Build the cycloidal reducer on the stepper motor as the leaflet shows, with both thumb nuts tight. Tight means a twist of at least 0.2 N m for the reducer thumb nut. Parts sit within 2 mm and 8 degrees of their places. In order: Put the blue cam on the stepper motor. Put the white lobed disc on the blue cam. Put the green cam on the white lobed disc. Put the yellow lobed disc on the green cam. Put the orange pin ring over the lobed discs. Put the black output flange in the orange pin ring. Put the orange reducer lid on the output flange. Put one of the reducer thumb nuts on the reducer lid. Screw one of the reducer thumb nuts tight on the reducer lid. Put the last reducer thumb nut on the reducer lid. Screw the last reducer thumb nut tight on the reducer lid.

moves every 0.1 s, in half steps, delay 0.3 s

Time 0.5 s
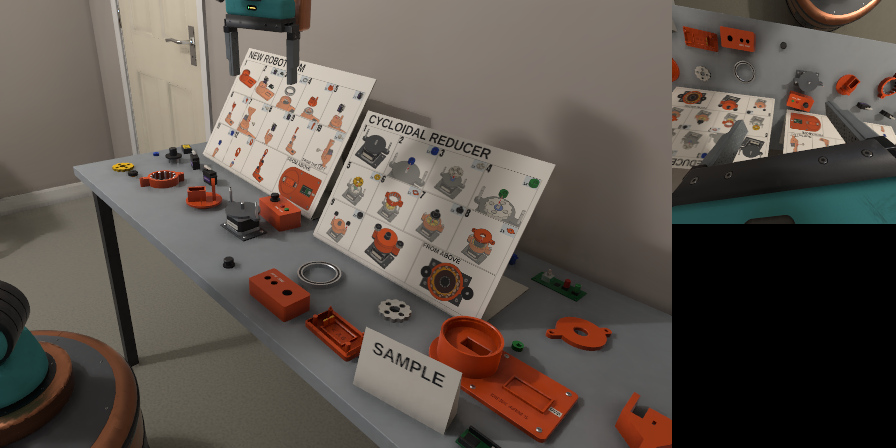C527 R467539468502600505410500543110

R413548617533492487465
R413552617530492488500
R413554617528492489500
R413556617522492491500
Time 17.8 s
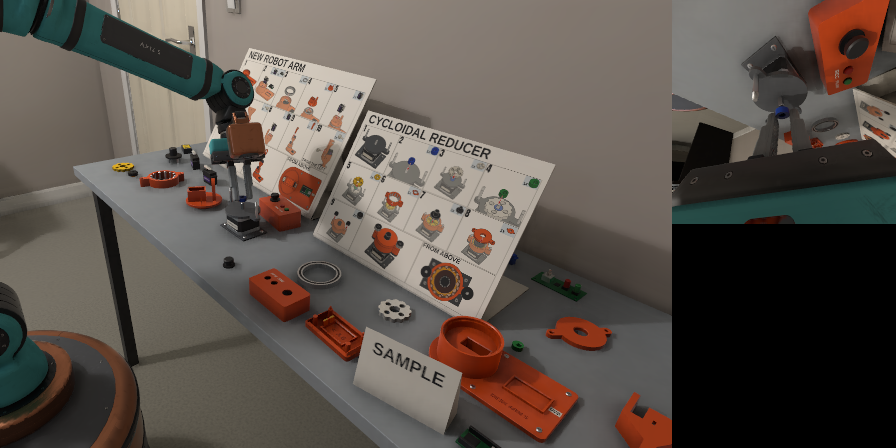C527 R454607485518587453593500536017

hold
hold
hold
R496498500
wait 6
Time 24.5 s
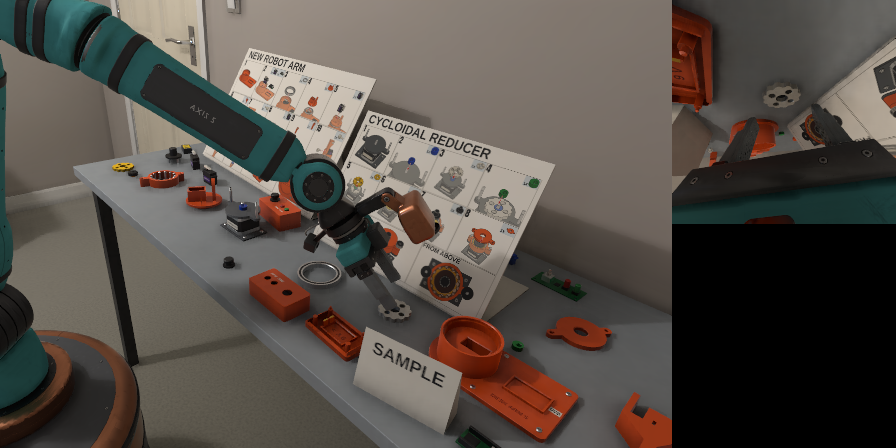C527 R530617416560579488519500598074

R501516498
hold
hold
hold
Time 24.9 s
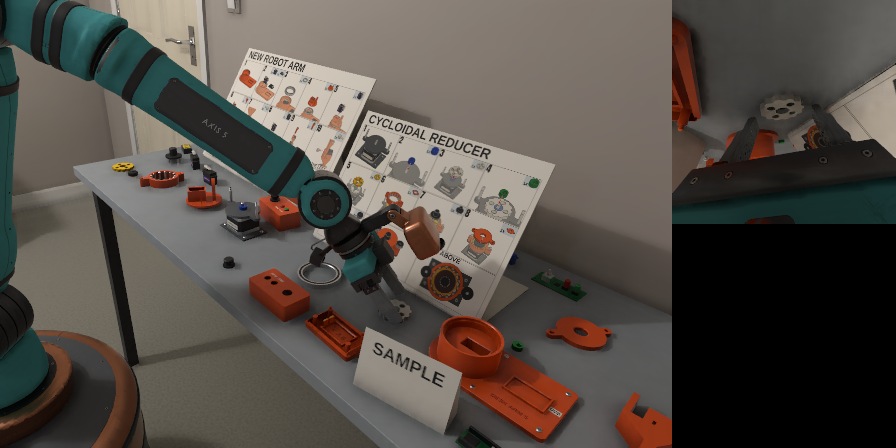C527 R533623416560579488519500598074

R498498499500500500460
R498496499500500500460
R498496499501500498460
R498496499501500498490
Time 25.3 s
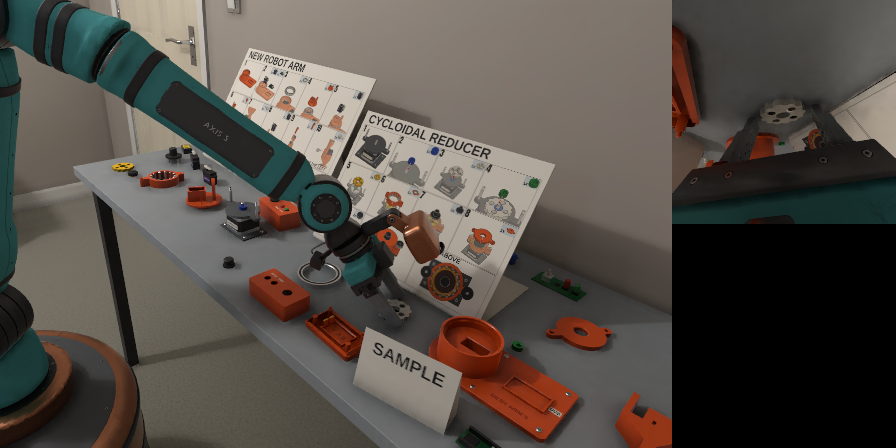C527 R533625416560579488519500598074

R498498499500500500490
R498498499500500500490
hold
hold
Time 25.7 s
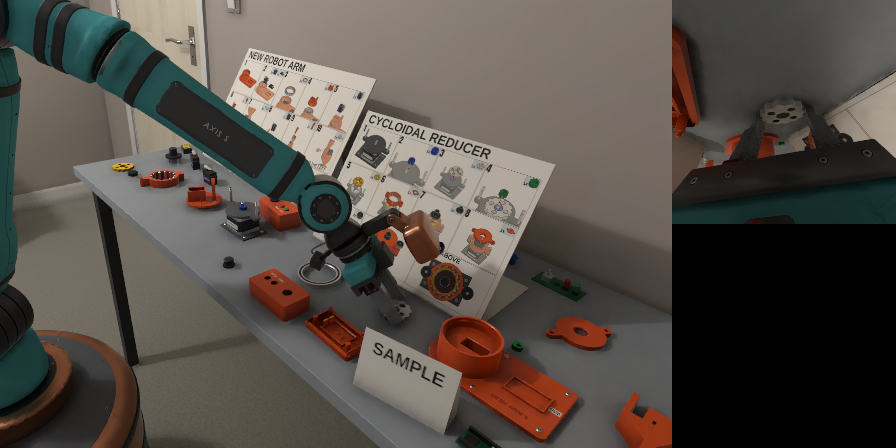C527 R533625416560579489519500598057

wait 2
R488480510500494500500
R473464522502490501500
R450446547502488501500
R428438564502488501500
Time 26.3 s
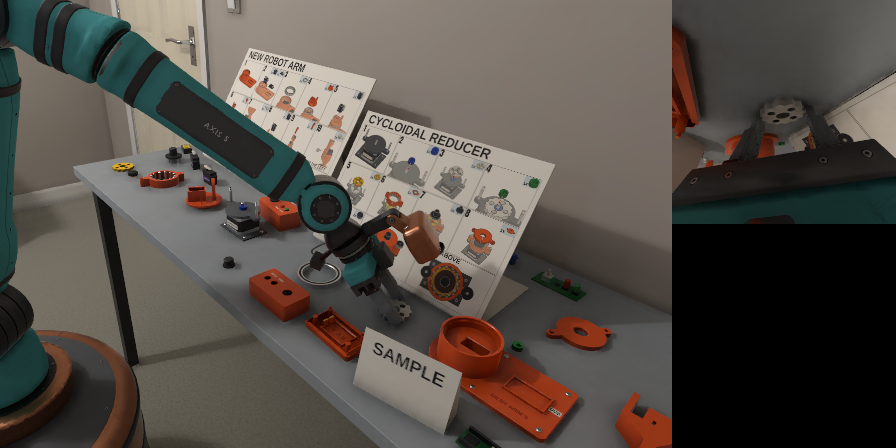C527 R533625416560579489519500598057

R414438578500490500500
R404440584500492500500
R400444589499494502500
R399446590502494501500
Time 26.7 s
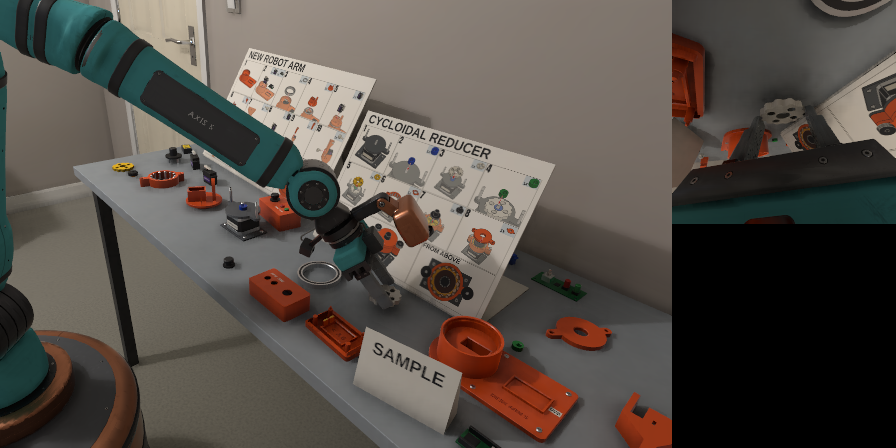C527 R527619422560579492513500599057

R397448590
R396452591502496501500
R395454590
R394458592
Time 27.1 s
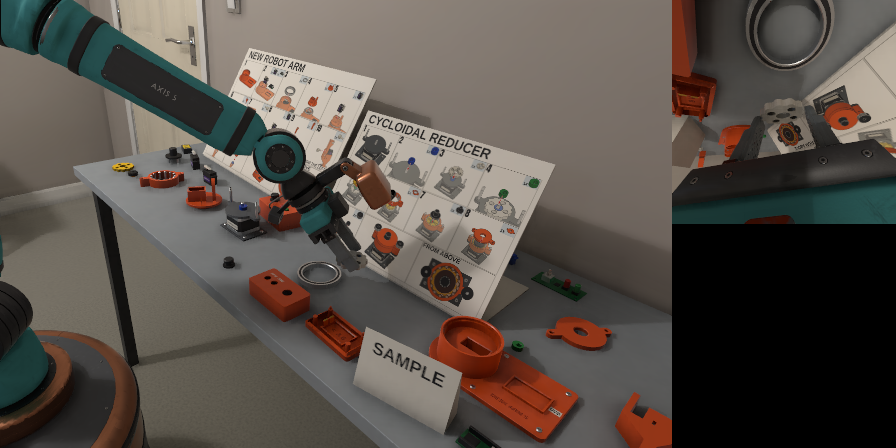C527 R512610436561579494509500600057

R394460592
R394462592502498501500
R394464592
R394468592
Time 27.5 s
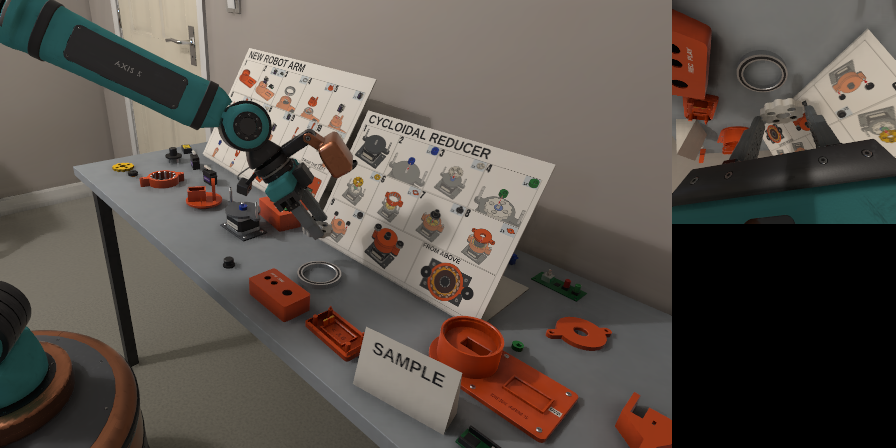C527 R493602452561579495508500600057

R391470593500498500500
R391474593
R398480588
R408486582
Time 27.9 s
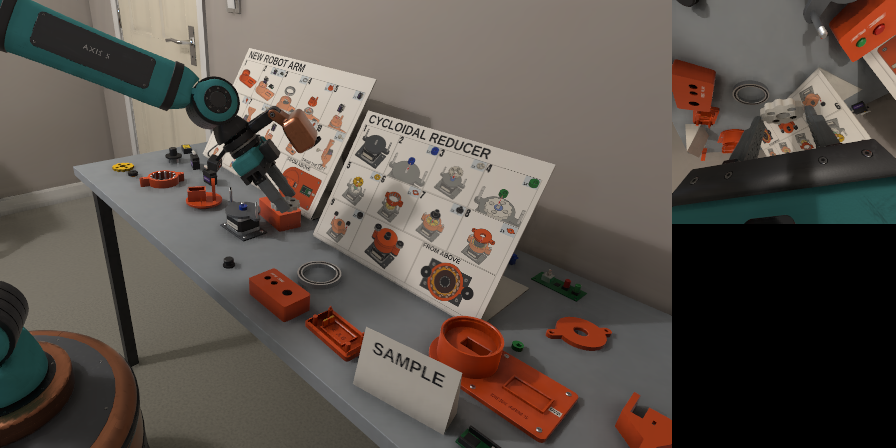C527 R479597465561579496507500600057

R427500566502498501500
R444516550
R466542532502496501500
R481562520500494500500
